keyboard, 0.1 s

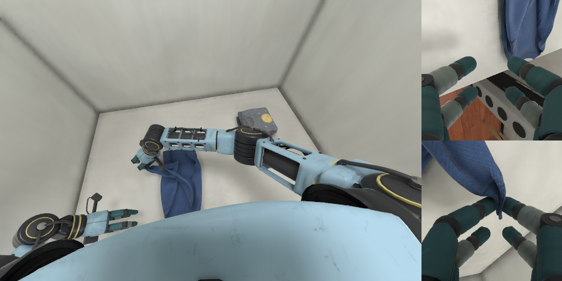R -292 593 230, -50 87 -5, -57 -37 -73, 0, tips 19 -1 131, 19 15 131, -19 20 131, -19 -9 131. L -292 584 6, 60 79 13, 77 -62 16, 30, tips 19 23 131, 19 -23 131, -19 -24 131, -19 24 131. Base. Camera 1480, 0 87 50, 100 0 0

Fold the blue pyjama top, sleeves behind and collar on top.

R> a4 s4 q1 j1 L> a3 r1 s4 x1
